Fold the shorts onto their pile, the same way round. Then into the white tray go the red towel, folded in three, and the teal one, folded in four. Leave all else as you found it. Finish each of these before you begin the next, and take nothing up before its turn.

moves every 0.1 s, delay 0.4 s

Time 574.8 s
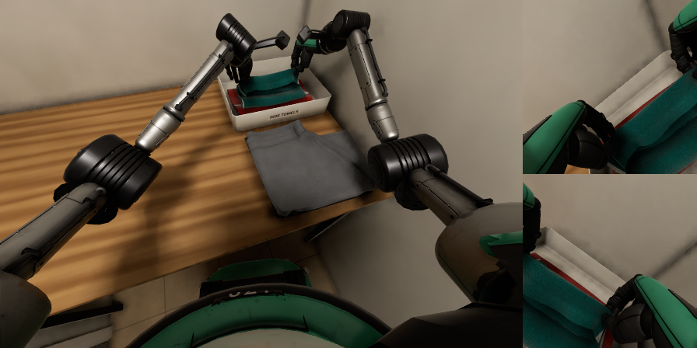C559 R530580406487598516466480592000t517545622i518560626m504559625r488553621l472554609e565564299 L488580392504598521517520404002t518457623i520439626m505442626r487449622l472446609e441559290 E493549

hold
hold
R499500501 L500500501
R499501502 L499501502
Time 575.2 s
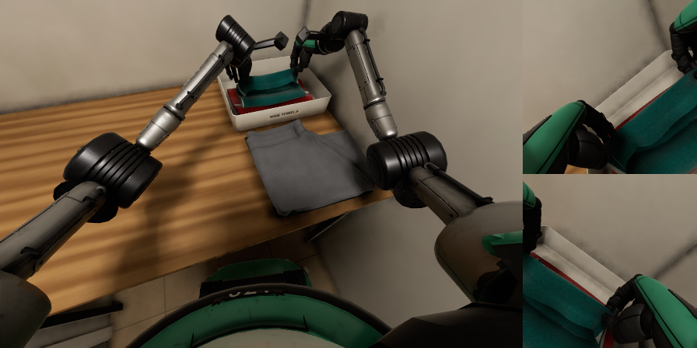C559 R530581407487598516466480592000t517545622i518560626m504559625r488553621l472554609e564563299 L487581393504598522517521404002t518457623i520439626m505442626r487449622l472446609e442559290 E493549

R499501503501500501500 L499501502
R499502503 L499502503
R498504504 L499503504
R498504505501500500500 L498504505501499500500
R498504505 L498504505
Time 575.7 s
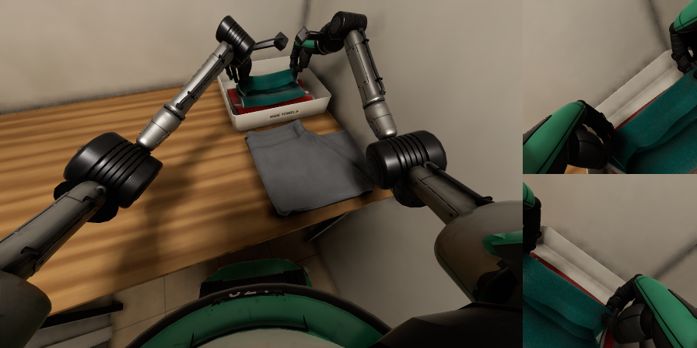C559 R530581408487598516466480592000t517545622i518560626m504559625r488553621l472554609e564563300 L487581393503598522517521404002t518457623i520439626m505442626r487449622l472446609e442559290 E493549

R499505504501500501500 L498504504501500500500e498496502
R499505503 L499504504e496495502
R499505503501500500500 L498505504501500500500e497496502
R499506503501500500500 L498506503
